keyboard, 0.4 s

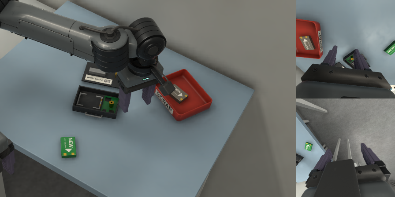R -193 827 466, 0 100 0, -65 0 -76, 94. L 91 914 765, 0 100 0, -87 0 -49, 52. Base. Camera 975, 10 76 64, 99 -13 0

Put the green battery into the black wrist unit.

L> a73 r1 s50 e10
